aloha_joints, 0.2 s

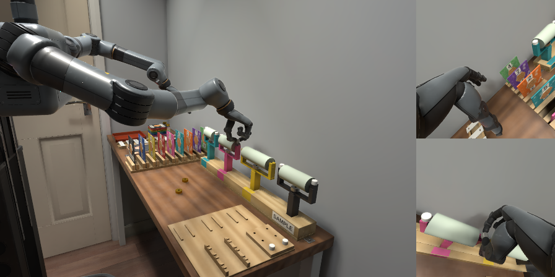R joints 57 37 -62 83 35 -67 64, 707 -105 176, 0 0 -100, 100 -7 0, 3, tips 17 32 107, 25 57 109, 6 45 64, -14 43 56. L joints 55 95 -70 100 -101 37 -150, 564 360 208, 0 0 -100, -100 -2 0, 96, tips 17 13 122, 29 -106 123, 6 -107 125, -18 -107 121. Torso joints 740. Base. Camera 325 -980 476, 28 92 -29, 96 -28 2
[0.961, 1.660, -1.225, 1.745, -1.761, 0.648, -2.622, 1.00, 0.017, 0.013, 0.122, 0.029, -0.106, 0.123, 0.006, -0.107, 0.125, -0.018, -0.107, 0.121, 0.992, 0.654, -1.075, 1.441, 0.603, -1.168, 1.120, 0.03, 0.017, 0.032, 0.107, 0.025, 0.057, 0.109, 0.006, 0.045, 0.064, -0.014, 0.043, 0.056, 0.740, 0.000, 0.000, 0.000]

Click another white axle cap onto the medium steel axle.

[0.961, 1.660, -1.225, 1.745, -1.761, 0.648, -2.622, 1.00, 0.017, 0.013, 0.122, 0.029, -0.106, 0.123, 0.006, -0.107, 0.125, -0.018, -0.107, 0.121, 0.991, 0.654, -1.075, 1.441, 0.603, -1.166, 1.120, 0.00, 0.020, 0.039, 0.105, 0.024, 0.049, 0.105, 0.006, 0.045, 0.064, -0.014, 0.043, 0.056, 0.740, 0.000, 0.000, 0.000]
